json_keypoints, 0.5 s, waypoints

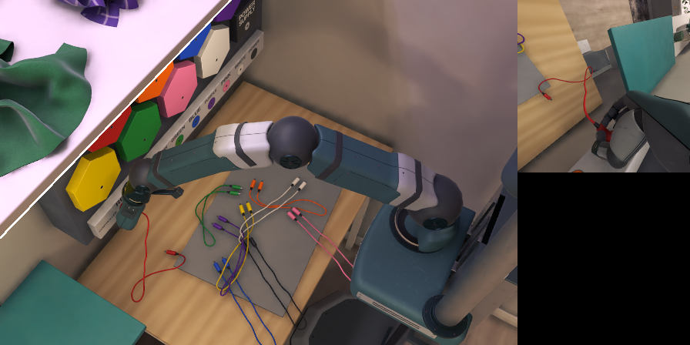R 707 253 292, 47 -44 -76, 1 87 -49, 2, tips 17 33 108, 19 54 108, 7 45 62. Base. Camera 95 681 1493, 27 -48 -83, -86 -51 1
{"arm": {"points": [651.2, 306.1, 384.0, 707.1, 243.3, 297.8, 707.4, 262.6, 286.8], "thumb": [17.1, 32.6, 107.5], "index": [19.1, 54.1, 108.4], "middle": [6.6, 45.5, 62.3]}, "base": [0.0, 0.0, 0.000]}

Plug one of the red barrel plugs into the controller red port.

{"arm": {"points": [655.8, 308.0, 385.9, 711.9, 246.4, 299.0, 712.1, 263.8, 289.1], "thumb": [18.6, 49.7, 98.3], "index": [23.9, 32.9, 90.2], "middle": [6.6, 45.5, 62.7]}, "base": [0.1, 0.0, 0.000]}
